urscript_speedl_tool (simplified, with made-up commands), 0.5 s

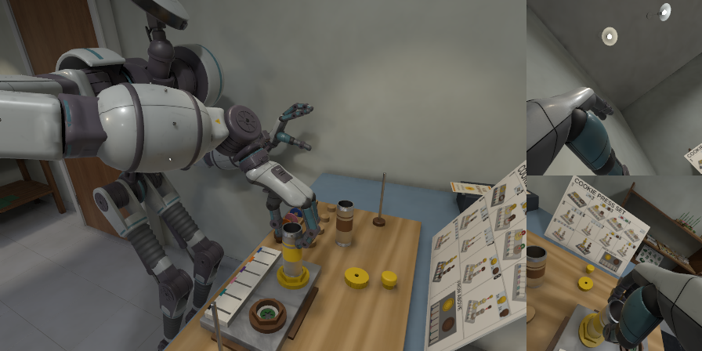R 42 381 544, 0 100 1, 82 0 -57, 35, tips 22 29 153, 34 84 155, 8 83 154. L 144 295 1069, 87 2 -50, 3 100 8, 119, tips 21 14 152, 30 -130 154, 6 -130 154. Base. Camera 543, -2 40 92, 100 5 0

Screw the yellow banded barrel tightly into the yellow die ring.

right: speedl(in_tool([0.001, -0.003, -0.001, -0.01, 0.01, 1.54]), a=5)
right: rq_move(213)
right: set_thumb([0.000, 0.000, 0.000])
right: set_index([0.000, 0.000, 0.000])
right: set_middle([0.000, 0.000, 0.000])
left: speedl(in_tool([0.000, 0.000, 0.000, 0.00, 0.00, 0.00]), a=5)
left: rq_move(0)
left: set_thumb([0.000, 0.000, 0.000])
left: set_index([0.000, 0.000, 0.000])
left: set_middle([0.000, 0.000, 0.000])
set_base([0.000, 0.000, 0.000])
